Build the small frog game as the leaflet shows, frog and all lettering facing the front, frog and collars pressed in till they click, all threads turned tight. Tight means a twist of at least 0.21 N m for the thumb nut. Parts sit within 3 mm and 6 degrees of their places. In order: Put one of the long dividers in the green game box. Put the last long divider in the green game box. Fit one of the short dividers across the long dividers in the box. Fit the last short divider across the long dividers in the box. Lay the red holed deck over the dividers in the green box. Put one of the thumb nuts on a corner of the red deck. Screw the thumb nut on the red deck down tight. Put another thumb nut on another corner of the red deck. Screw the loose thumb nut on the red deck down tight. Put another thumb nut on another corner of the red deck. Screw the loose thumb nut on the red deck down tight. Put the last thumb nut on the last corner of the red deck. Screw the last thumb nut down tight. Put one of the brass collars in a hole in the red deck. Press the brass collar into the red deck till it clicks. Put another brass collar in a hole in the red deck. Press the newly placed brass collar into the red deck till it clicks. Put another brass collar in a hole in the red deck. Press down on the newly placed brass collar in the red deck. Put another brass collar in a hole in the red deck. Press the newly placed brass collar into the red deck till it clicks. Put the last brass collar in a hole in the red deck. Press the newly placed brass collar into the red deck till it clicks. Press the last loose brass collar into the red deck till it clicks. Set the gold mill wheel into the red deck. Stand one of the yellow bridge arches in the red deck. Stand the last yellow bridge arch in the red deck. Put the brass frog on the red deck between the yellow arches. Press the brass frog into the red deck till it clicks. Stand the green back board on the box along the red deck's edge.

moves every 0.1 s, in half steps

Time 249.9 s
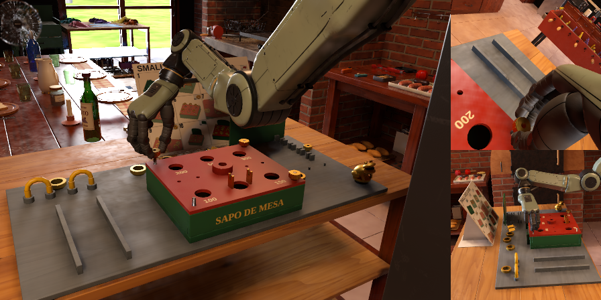C524 R459600475500600501426501433019t520535649i531573650m508573650r487552568e516551423

R500514502
R500514500
R502512500
R502510500
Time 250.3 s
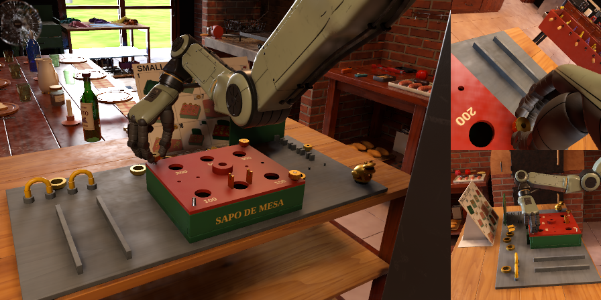C524 R459603475500600500426501433019t520535649i531573650m508573650r487552568e516551423

hold
R500502500
hold
hold
R500502500500534500500
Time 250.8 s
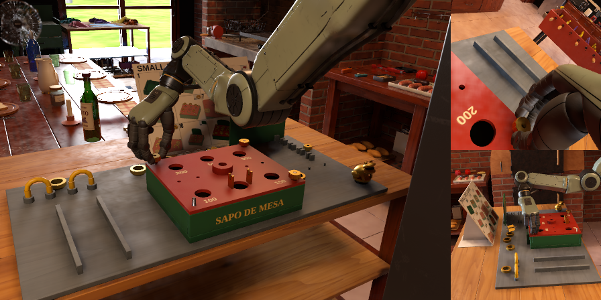C524 R459604475500600501426501433019t520535649i531573650m508573650r487552568e516551423

R500502500500568500500
R500502500500580502500
R500502500500582502500
R500502500500582500500
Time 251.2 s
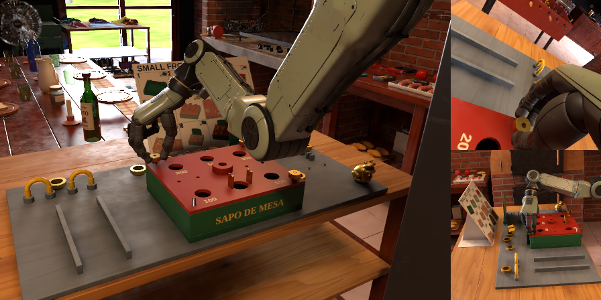C524 R459604475500600500401500483019t520536649i531573650m508574650r487552568e524564410

R500502500502580500500
R500502498502576500500
R500502498502574502500
R500502500502572502500
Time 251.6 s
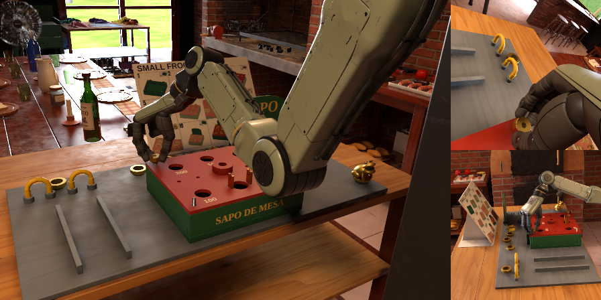C524 R459604475500600500409500541019t520536649i531573650m508574650r487552568e528572395

R500502500502570500500
R498502500500568500500
R498502500500568500500
R498500500502568498500
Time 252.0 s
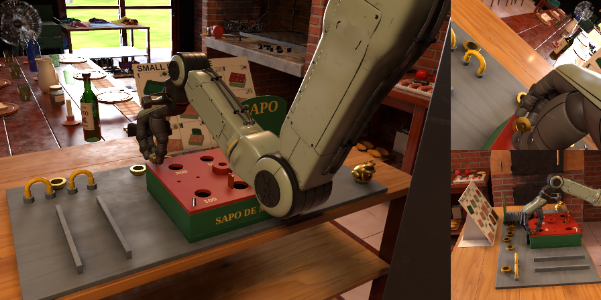C524 R459604475500600499436500577019t520536649i531573650m508574650r487552568e528575387

R498500500502566498500
R498502500500568500500
R500502500500570500500
R500500500500570498500
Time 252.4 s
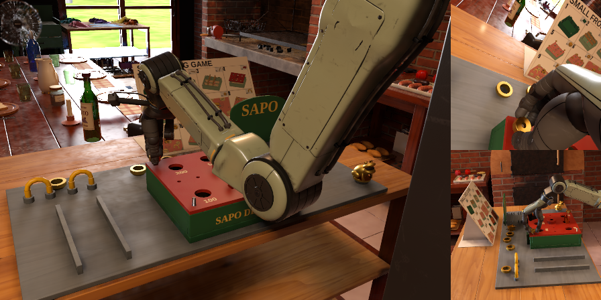C524 R459604475499600500490500599019t520536649i531573650m508574650r487552568e522574386

R498502500500572498500
R498502500500574498500
R498500500500576498500
R498500500500580500500
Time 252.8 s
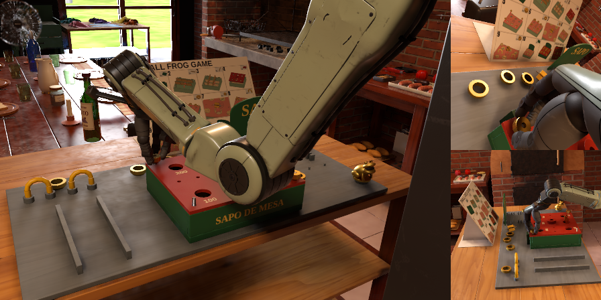C524 R459604475500600500538500592019t520536649i531573650m508574650r487552568e511569390

R498500500500580500500
R498500500500554498500
hold
hold
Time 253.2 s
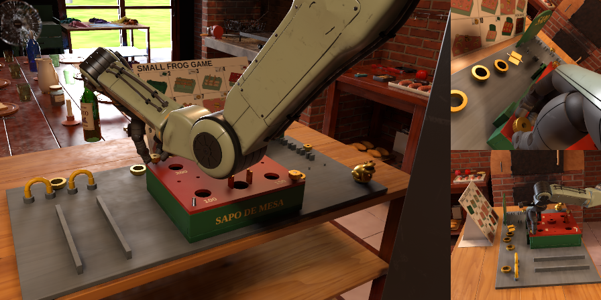C524 R459604475500600501576499565019t519536649i531573650m508574650r487552568e503562396

R500500500498498500500t503511497i499494498m500496498
R500500502498492500500t501505499i499497499m500498499
R500502502500462500500t499500500i499500500m500501500
R500502500500432500500t500499500i500501500
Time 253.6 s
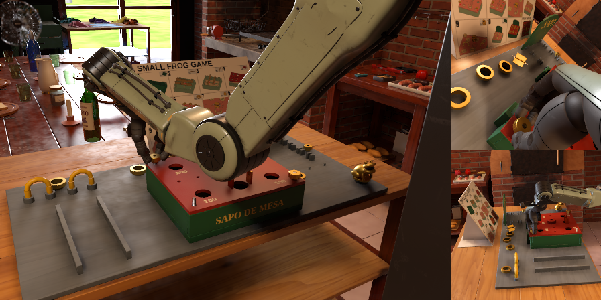C524 R459604475500600500567500574020t519535649i531574650m508574650r487552568e505564395

R500500498500422500500m500501500
R500500500500422500500t500499500i500501500m500501500
R500500500500422502500t500498500i500502500m500502500
R500502500500424502500t500496500i500504500m500504500
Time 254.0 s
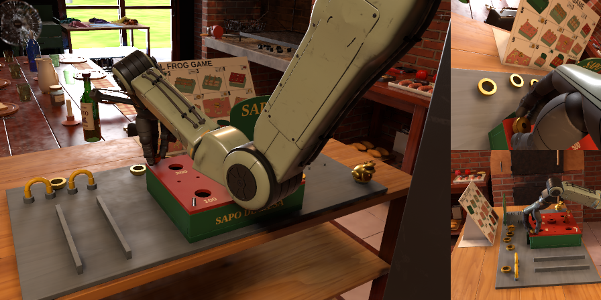C524 R459604475501600500521500598024t519533649i531576650m508576650r487552568e518572388

R500500500502428502500r500500501
R500500500502430502500t500499500i500503500m500503500r500498505
R502500500500432502500t500501500r500499506
R502500500500432502500r500499506
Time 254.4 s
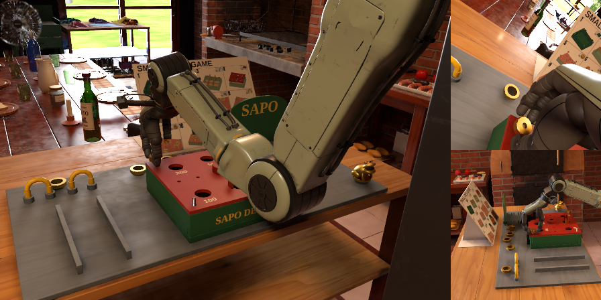C524 R459604475501600500461500592031t519530649i531580650m508580650r487551572e526575386

R500500500500432502500t500501500r500499506
R500500500500432502500r500498505
R500498500500432500500r500498504
R500498500500432500500
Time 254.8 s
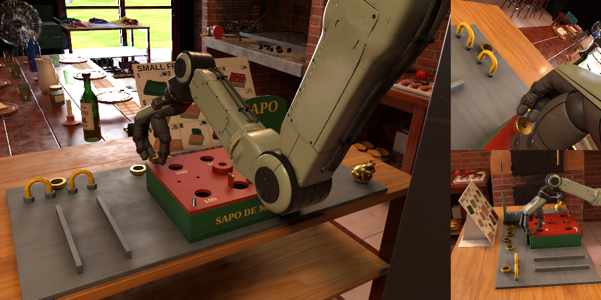C524 R459604475501600501420500560030t519531649i531580650m508581650r487549579e528574391

R500500500498430502500
R500500502498428502500
R502498502498424500500
R502498500498422500500
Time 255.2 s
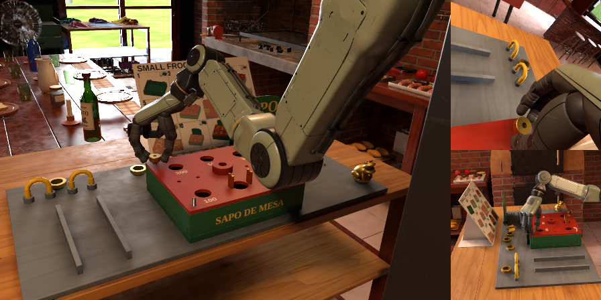C524 R459604475500600501401500516030t519531649i531580650m508581650r487548579e526568403

R500498500498420500500
R500500500498418500500
R500498500498420500500
R500498500498422500500
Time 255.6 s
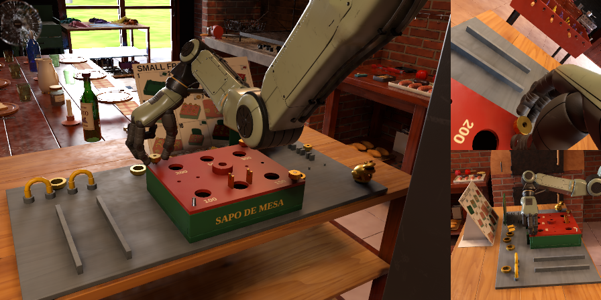C524 R459604475500600501414501449030t519531649i531580650m508581650r487548580e520557418

R498498500498428500500
R498496500498456500500
hold
hold
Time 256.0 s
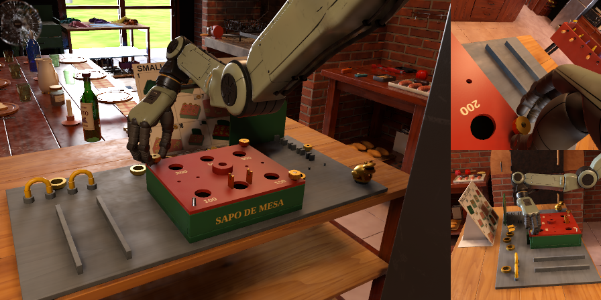C524 R459604475500600500436500423030t519531649i531580650m508581650r487548580e514547426

R502498498
Rt500502500i500497500m500498500
R502502500t500506500i500494500m500495500
R502502500500502500500i500494500m500495500
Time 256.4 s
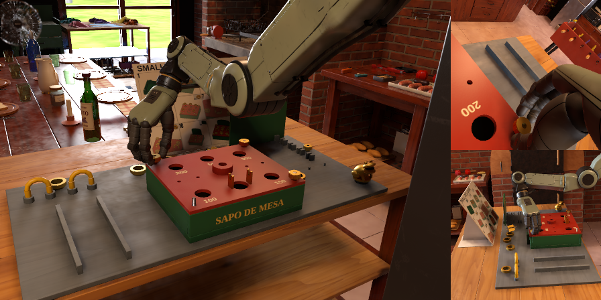C524 R459604475500600500436500423028t520532649i531579650m508579650r487548580e514547426

R502500500500504500500t500505500i500494500m500495500
R500500500500506500500t500499500m500498500
Rt501505499i499497499m500498499
R500500500500508500500t501511497i499496498m500496498r500500497
